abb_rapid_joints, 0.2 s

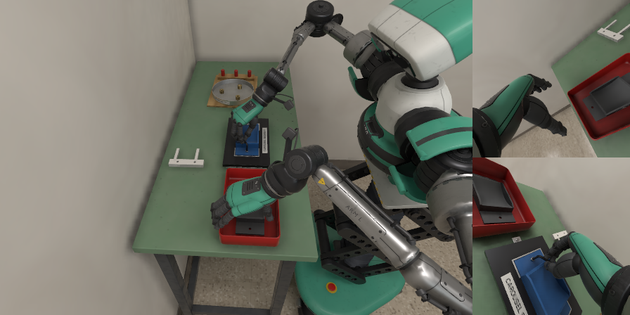R joints 124 55 -121 126 59 -42 50, 487 -94 70, 13 2 -99, 81 58 11, 0, tips 16 38 124, 24 53 126, 7 53 125, -10 43 56, -22 42 51. L joints 98 83 -72 129 74 -77 46, 463 279 169, 0 0 -100, -100 1 0, 96, tips 15 10 124, 21 -102 125, 4 -104 125, -12 -104 121, -28 -102 104. Torso joints 212. Base. Camera 448 622 695, 6 -70 -71, -100 -7 -2
T_ROB_R: MoveAbsJ [124.1,55.5,-120.9,126.3,59.1,-41.7,50.5], vmax, fine, tool0;
T_ROB_R: g_MoveTo 0.0;
T_ROB_R: Set_thumb [16.4,38.4,123.9];
T_ROB_R: Set_index [24.2,53.0,125.6];
T_ROB_R: Set_middle [7.3,53.4,125.1];
T_ROB_R: Set_ring [-10.0,43.3,56.3];
T_ROB_R: Set_little [-22.2,41.5,50.9];
T_ROB_L: MoveAbsJ [97.6,83.0,-71.6,128.9,73.6,-77.1,46.4], vmax, fine, tool0;
T_ROB_L: g_MoveTo 96.0;
T_ROB_L: Set_thumb [15.1,9.7,123.8];
T_ROB_L: Set_index [21.3,-102.1,125.5];
T_ROB_L: Set_middle [3.7,-103.8,125.3];
T_ROB_L: Set_ring [-12.4,-104.2,121.4];
T_ROB_L: Set_little [-27.6,-101.5,103.8];
Set_torso [211.8];
Set_base [0.0,0.0,0.0];

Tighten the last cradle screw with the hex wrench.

T_ROB_R: MoveAbsJ [123.6,55.1,-120.1,127.4,56.3,-44.9,56.0], vmax, fine, tool0;
T_ROB_R: Set_thumb [19.8,55.1,117.3];
T_ROB_R: Set_index [21.6,42.5,121.5];
T_ROB_R: Set_middle [5.3,46.5,121.2];
T_ROB_R: Set_ring [-10.1,43.4,55.7];
T_ROB_R: Set_little [-21.7,41.7,51.6];
T_ROB_L: Set_thumb [15.2,10.6,123.9];
T_ROB_L: Set_index [21.3,-103.1,125.6];
T_ROB_L: Set_middle [3.7,-103.3,125.5];
T_ROB_L: Set_ring [-12.3,-103.9,121.4];
T_ROB_L: Set_little [-27.9,-103.1,103.4];
Set_base [0.1,0.0,0.0];
